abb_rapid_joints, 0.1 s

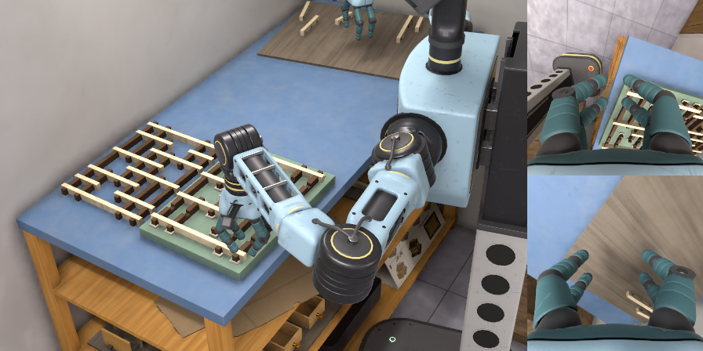R joints 79 80 -73 53 -95 94 -158, 398 -669 906, 0 1 -100, 64 -77 -1, 69, tips 19 -43 131, 19 43 131, -19 43 131, -19 -43 131. L joints 72 91 -62 132 -83 97 45, 342 330 945, 1 -1 -100, 100 5 1, 20, tips 19 18 131, 19 -18 131, -19 -18 131, -19 18 131. Torso joints 626. Base. Camera -127 1309 1911, 32 -73 -60, -93 -36 -6
T_ROB_R: MoveAbsJ [79.0,80.4,-72.6,52.7,-95.0,94.1,-157.8], vmax, fine, tool0;
T_ROB_R: g_MoveTo 69.3;
T_ROB_R: Set_thumb [19.0,-42.5,131.5];
T_ROB_R: Set_index [18.6,43.0,131.5];
T_ROB_R: Set_middle [-18.6,43.0,131.2];
T_ROB_R: Set_ring [-18.6,-42.8,130.9];
T_ROB_L: MoveAbsJ [72.2,90.8,-61.6,131.7,-82.7,97.1,44.6], vmax, fine, tool0;
T_ROB_L: g_MoveTo 19.6;
T_ROB_L: Set_thumb [18.8,18.0,130.8];
T_ROB_L: Set_index [18.6,-17.7,130.7];
T_ROB_L: Set_middle [-18.6,-18.0,130.8];
T_ROB_L: Set_ring [-18.6,17.7,130.5];
Set_torso [626.1];
Set_base [0.0,0.0,0.0];

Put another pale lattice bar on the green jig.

T_ROB_R: MoveAbsJ [76.7,80.0,-78.2,51.3,-90.8,87.2,-158.2], vmax, fine, tool0;
T_ROB_R: g_MoveTo 69.8;
T_ROB_R: Set_thumb [19.0,-42.8,131.5];
T_ROB_R: Set_index [18.6,43.3,131.5];
T_ROB_R: Set_middle [-18.6,43.4,131.2];
T_ROB_R: Set_ring [-18.6,-43.2,130.8];
T_ROB_L: MoveAbsJ [72.4,90.7,-61.4,131.6,-82.6,97.3,44.7], vmax, fine, tool0;
T_ROB_L: Set_thumb [18.9,17.2,130.7];
T_ROB_L: Set_index [18.6,-17.6,130.6];
T_ROB_L: Set_middle [-18.6,-17.5,130.8];
T_ROB_L: Set_ring [-18.6,17.5,130.5];
Set_torso [624.8];
Set_base [0.0,0.1,0.0];
